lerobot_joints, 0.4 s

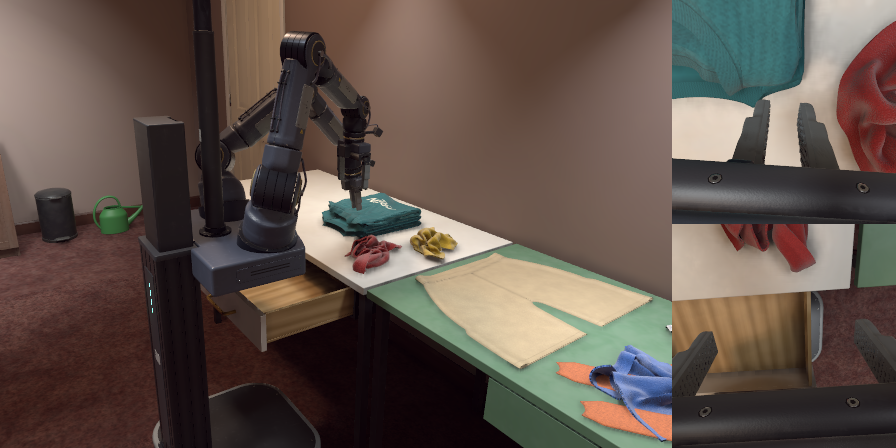R joints -55 30 -34 103 -2 60 23, 404 -58 1082, 0 0 -100, 3 -100 0, 110. L joints -29 61 -41 84 24 37 -17, 582 156 911, 17 -1 -98, -8 -100 0, 22. Torso joints 589. Base. Camera -519 -1323 1491, 53 78 -33, 83 -56 2
{"right_j1.pos": -55.3, "right_j2.pos": 30.1, "right_j3.pos": -34.3, "right_j4.pos": 102.8, "right_j5.pos": -2.2, "right_j6.pos": 59.9, "right_j7.pos": 22.9, "right_grip.pos": 100, "left_j1.pos": -29.4, "left_j2.pos": 60.5, "left_j3.pos": -40.9, "left_j4.pos": 84.1, "left_j5.pos": 24.4, "left_j6.pos": 37.1, "left_j7.pos": -16.6, "left_grip.pos": 20, "t1.pos": 588.9, "forward.pos": 0.0, "left.pos": 0.0, "turn_left.pos": 0.0}

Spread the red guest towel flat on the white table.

{"right_j1.pos": -49.4, "right_j2.pos": 35.0, "right_j3.pos": -32.1, "right_j4.pos": 96.5, "right_j5.pos": -1.0, "right_j6.pos": 60.4, "right_j7.pos": 16.4, "right_grip.pos": 90, "left_j1.pos": -32.2, "left_j2.pos": 59.7, "left_j3.pos": -43.9, "left_j4.pos": 85.6, "left_j5.pos": 26.0, "left_j6.pos": 39.9, "left_j7.pos": -8.5, "left_grip.pos": 22, "t1.pos": 588.9, "forward.pos": 0.0, "left.pos": 0.0, "turn_left.pos": 0.0}
